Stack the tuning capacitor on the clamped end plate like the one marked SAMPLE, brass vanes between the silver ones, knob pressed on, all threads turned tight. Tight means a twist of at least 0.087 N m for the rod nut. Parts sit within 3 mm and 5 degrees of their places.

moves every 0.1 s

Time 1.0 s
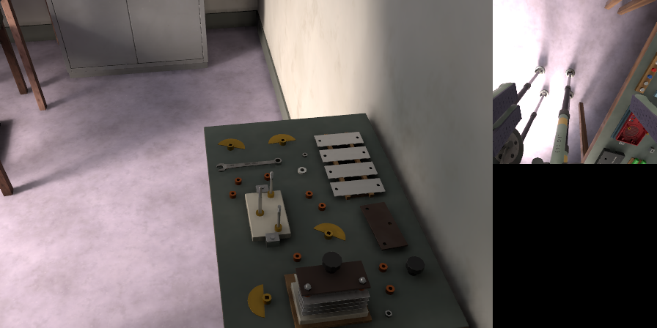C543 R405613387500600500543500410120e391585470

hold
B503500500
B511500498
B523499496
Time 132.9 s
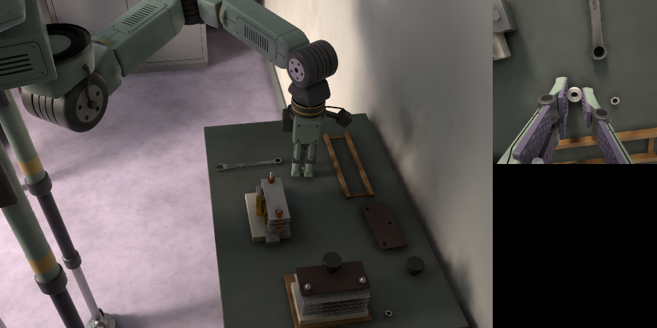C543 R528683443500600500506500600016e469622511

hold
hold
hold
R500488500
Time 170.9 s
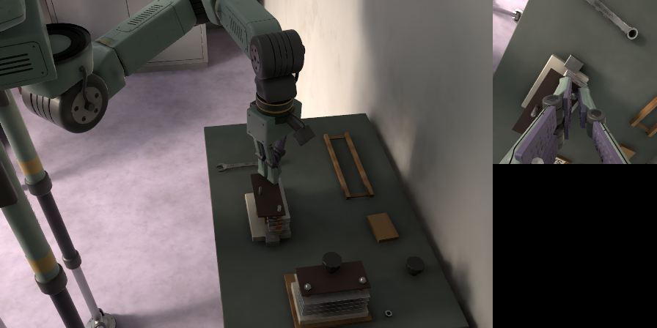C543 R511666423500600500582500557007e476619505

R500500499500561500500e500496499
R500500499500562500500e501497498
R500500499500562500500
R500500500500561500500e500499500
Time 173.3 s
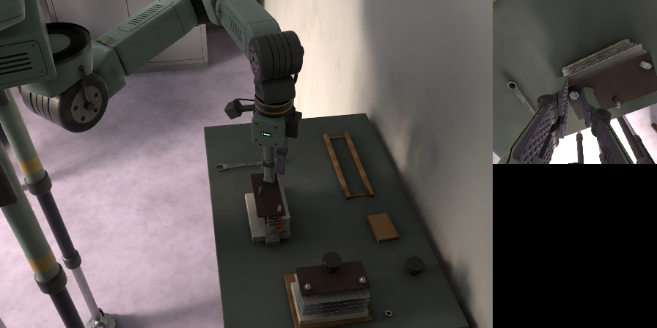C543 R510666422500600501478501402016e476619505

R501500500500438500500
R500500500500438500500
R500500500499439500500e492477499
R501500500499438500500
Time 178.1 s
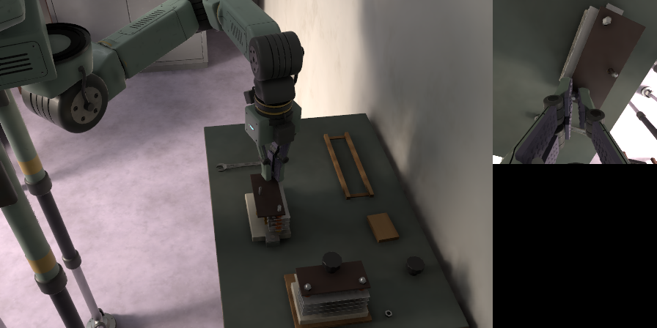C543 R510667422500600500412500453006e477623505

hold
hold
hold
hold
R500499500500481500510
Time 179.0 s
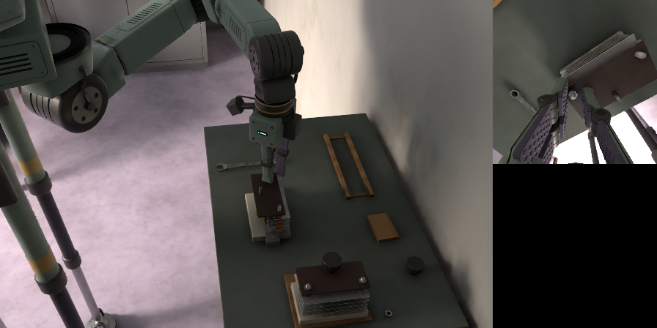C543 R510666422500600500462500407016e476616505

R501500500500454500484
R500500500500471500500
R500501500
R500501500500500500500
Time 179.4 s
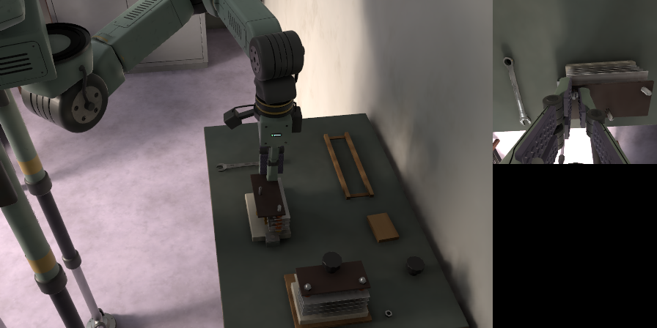C543 R510666422500600500505500400005e475612505

R500502500500505500500
R500502501500519500500
R499502501500533500500
R500502502501527500500
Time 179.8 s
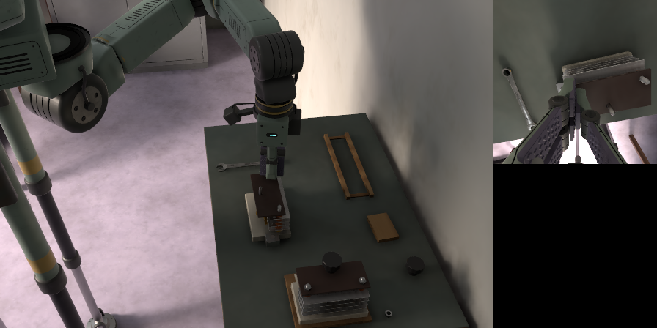C543 R510666421500600500482500402000e475615505

R500502502
hold
R500502502500501500500
hold
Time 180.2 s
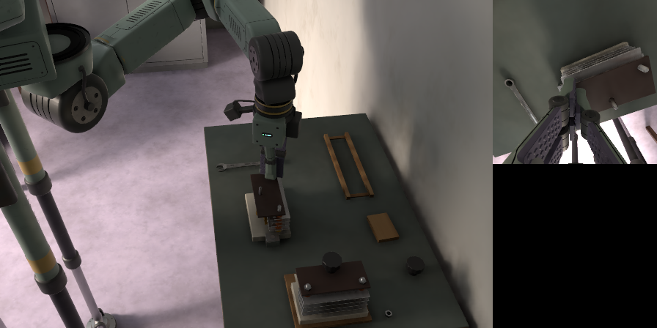C543 R510666421500600500472500404000e476616505

R500501502500501500516
R500499502
R500497502
hold
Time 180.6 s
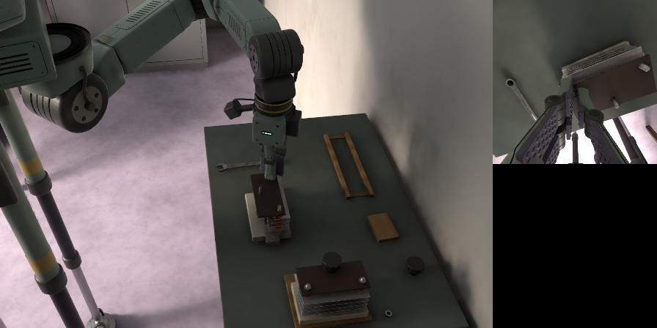C543 R510666422500600500471500404008e475616505

R500499499501497500500
R501500499501481500500
R501501500500463500500
R500501501500453500500
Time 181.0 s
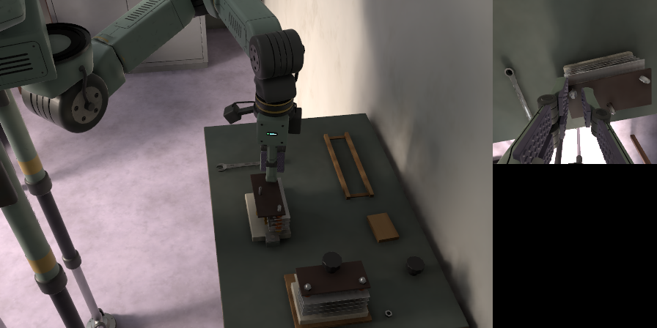C543 R510665422500600500497500400016e475613504

R500502500500451500500
R501501500500452500500
R501501500500454500484
R500501501499470500500
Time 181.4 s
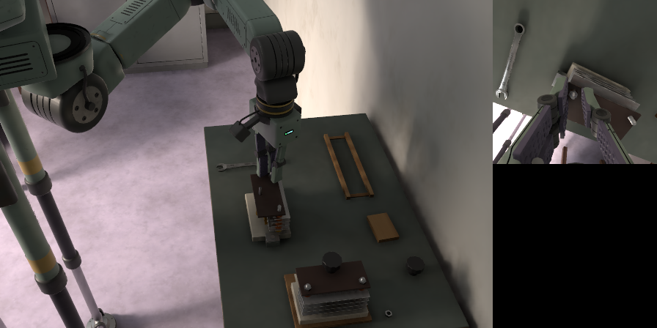C543 R511666422500600501560501420016e473606504

R500502500500492500500
R500502500500520500500
R500501499500539500500
R500502500500550500500
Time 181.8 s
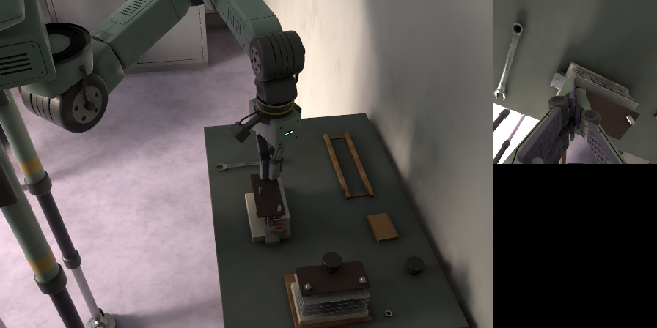C543 R511666421500600500546500411000e474608504

R499502501500551500500
R499502501500552500500
R499502501500553500500
R499502502501552500500
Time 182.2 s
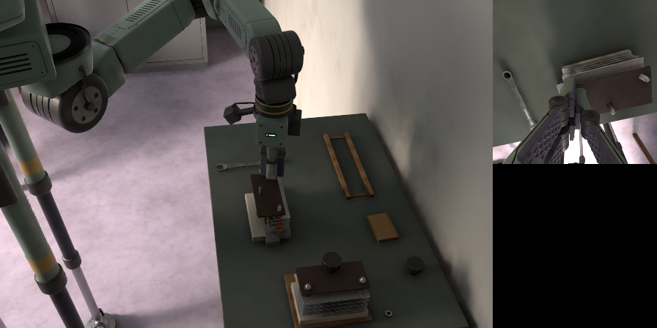C543 R510666421500600499476500403000e476616505

R499502502501551500500
R499502502501551500500
R500502502500549500500
R501502502500532500500
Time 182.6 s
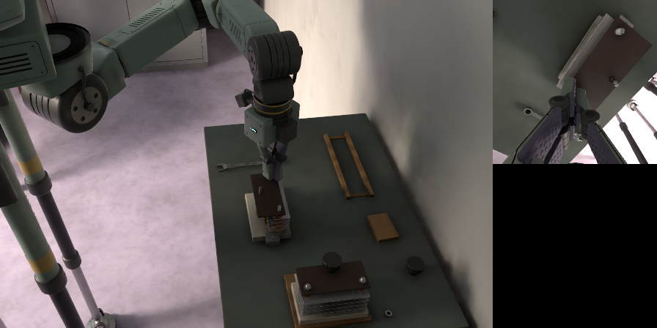C543 R510666422500600500419500441000e477622505

hold
hold
hold
R501499501501501500510
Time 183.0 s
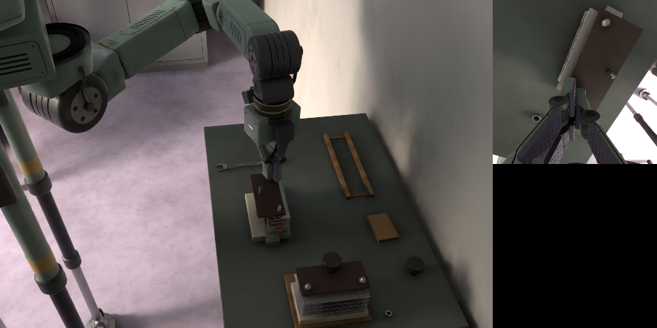C543 R510666422500600499413500451000e477623505

R501497501
hold
R501498500500496500500
R501500500500478500500
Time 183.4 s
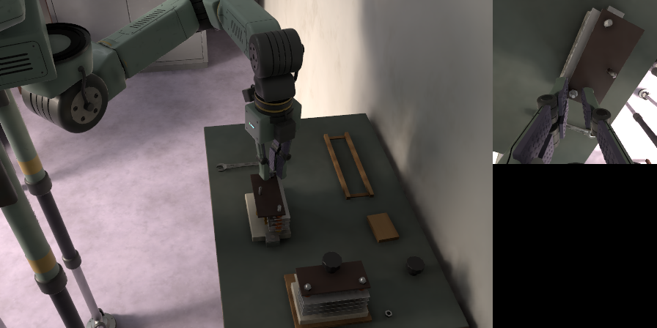C543 R510665422500600500415500447016e477622504

R500500500500458500500
R500500500500447499500
R500500500500445500500e494479500
R501501499500445500500
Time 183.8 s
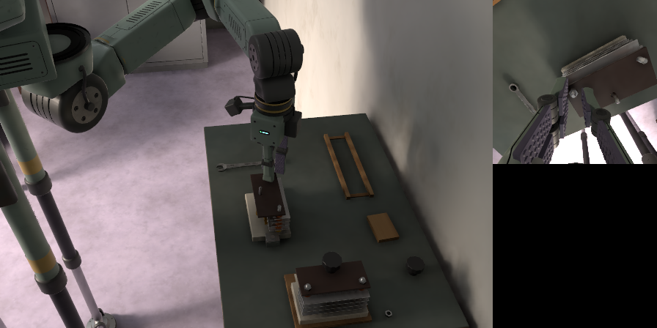C543 R510665422500600500472500404016e476616505

R501501500500444500500
R500501500500444500500
R500500500500445500500
R501500500500444500500
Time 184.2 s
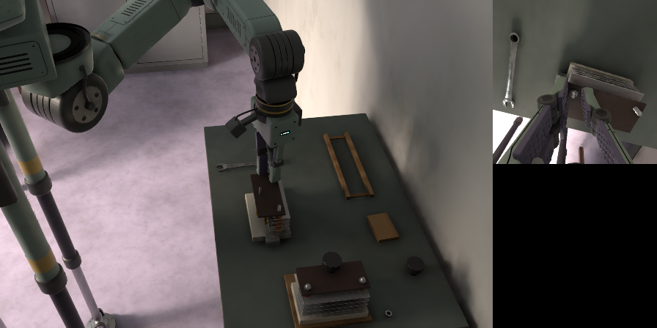C543 R510666422500600501547501412016e474608504

R501501501499444500500
R501501501500443499500e495490500
R500500501500444500500e498497500
R500500500500446500500e499498500
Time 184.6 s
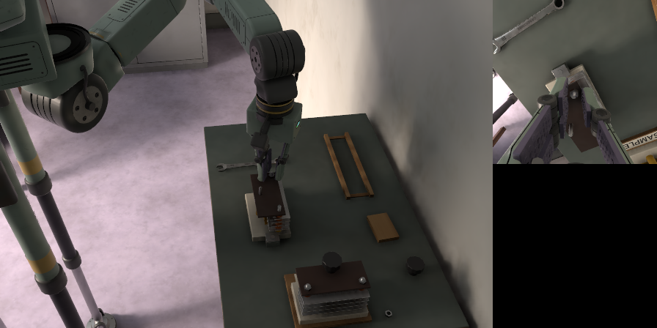C543 R511666422500600500596500472016e472603503

R500500501500444500500e500502501
R500501500500445500500
R500501500500447500484e501505502
R500501500500468500500e503510502
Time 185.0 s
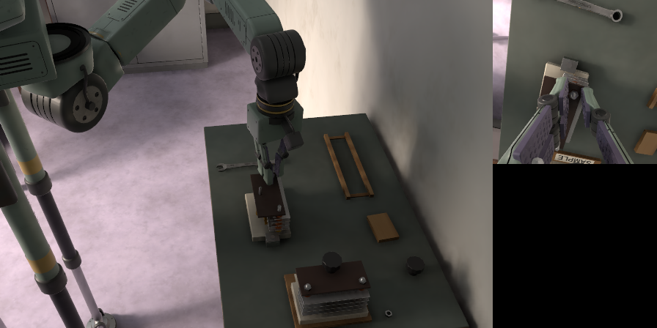C543 R511666422499600500590500544013e471603504

R500501500500492500500
R500501500500521500500
R499502500500543500500
R498502498500555500500
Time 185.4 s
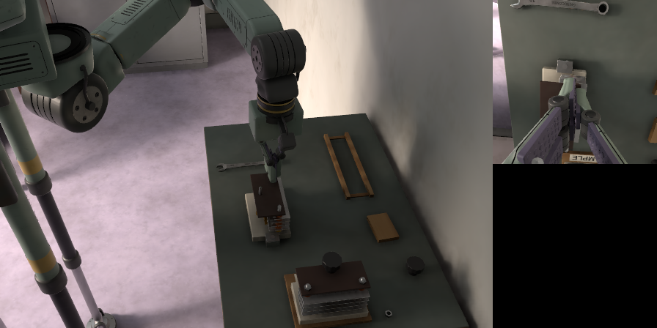C543 R511666422500600500599500511000e473608504

R498502498500556500500
R498502499500556501500
R498502499500557501500
R497502500501558501500
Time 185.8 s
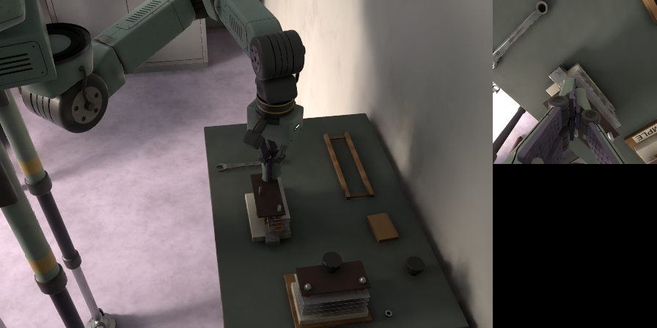C543 R511666422501600500578499437000e475615505

R498502500501556501500
R498502500501556501500e501502500
R498502501500558501500
R498502501500557500500e500506501
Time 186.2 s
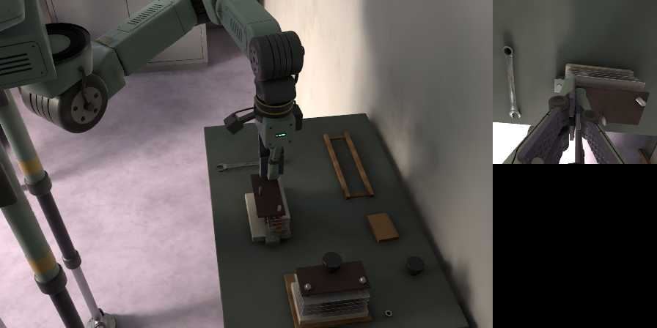C543 R510666421500600500512500401000e477618504

R499502502500557500500e498499501
R499502502500557500500e498496500
R500502502501556500500
R500502502501557500500
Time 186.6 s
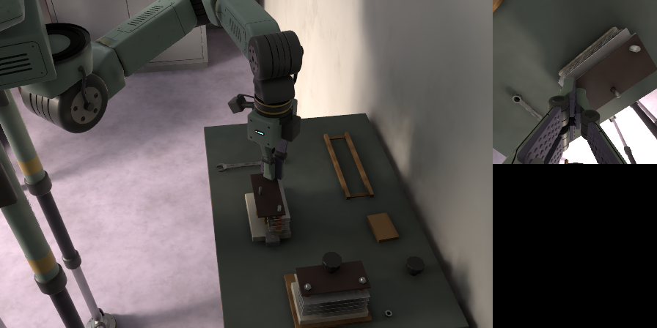C543 R510666421500600500438500422000e477619505

R500502502501553500500
R501502502500535500500
R501502502500515500500
hold
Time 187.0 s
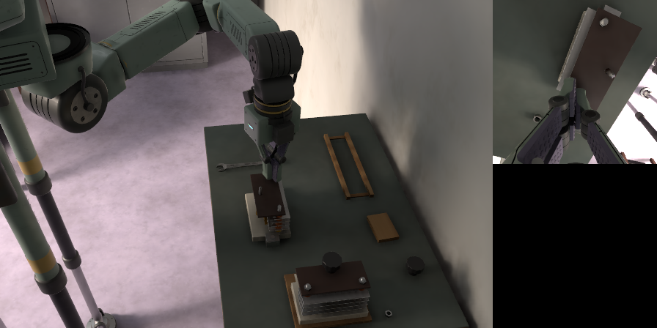C543 R510666422500600499412500453000e477624504

hold
R501499501501500500510
R501497501
hold
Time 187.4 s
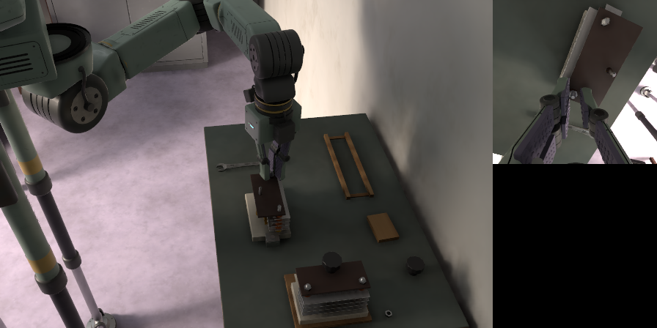C543 R510665422500600500412500453016e478623504

R500498500500497499500
R501500500500479499500
R501500500500458500500
R501501500500446500500
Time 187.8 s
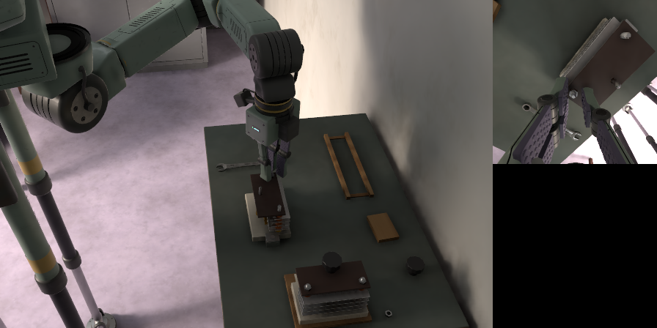C543 R510665422500600500436500423016e477620504

R500500500500445500500
R500501500500445500500
R501500500500445500500
R501501500499444500500
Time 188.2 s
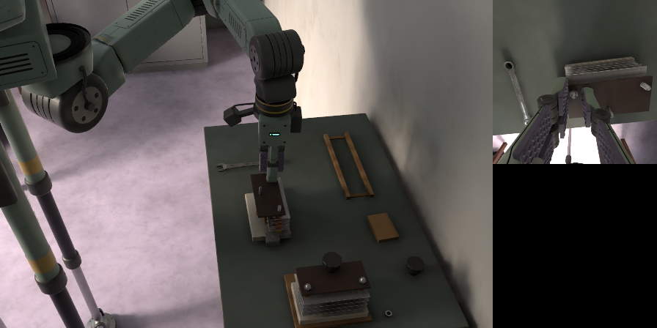C543 R510666422500600501508501400016e475613504

R500501500499444500500
R500500500500444500500
R501500500500444500500
R501500501500443500500
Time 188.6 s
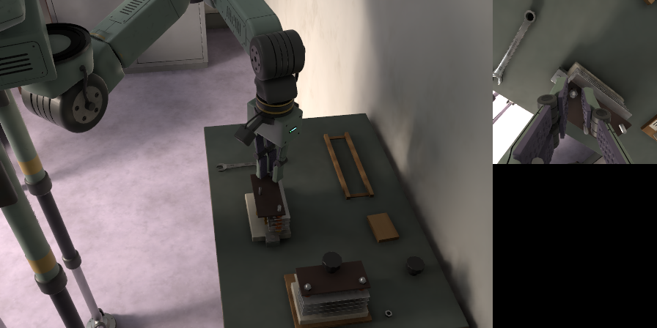C543 R511666422500600500576500435016e473606504

R500501501500444500500e496492500
R500501501500444500500e498495499
R500501500500446500500e500502501
R500500501500445500500e500502501
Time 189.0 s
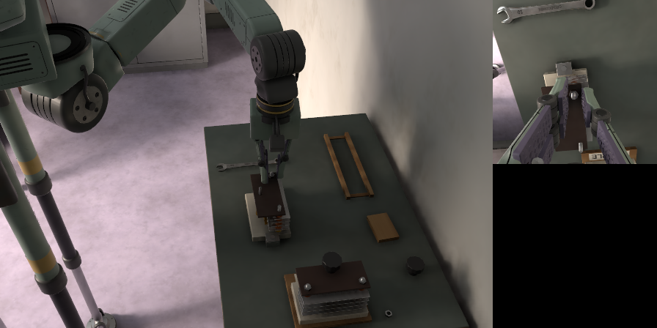C543 R511666422500600500600500509016e472603504

R500500500500449500484
R500501500500468500500
R500501500500492500500
R500501500500524500500
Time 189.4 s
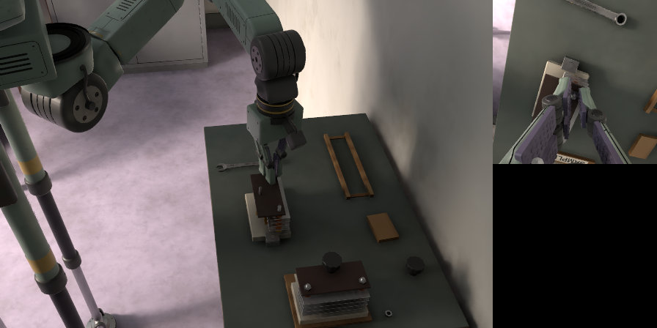C543 R511666422500600500591500542005e471602503

R500501499500549500500
R499502499500562500500
R498502499500565500500
R498502499500565501500
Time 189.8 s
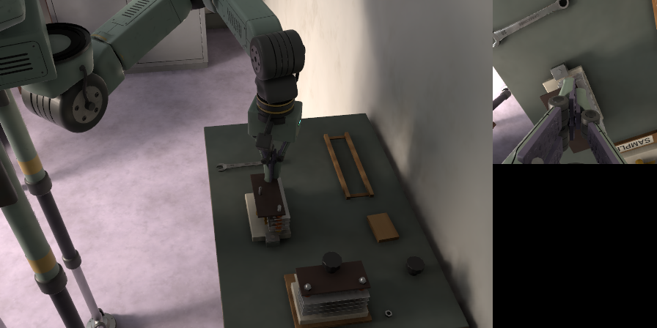C543 R511666422501600500592499461000e474610504

R497502499500564501500
R497502499500565501500
R497502500501566500500
R498502501501564500500e503511500
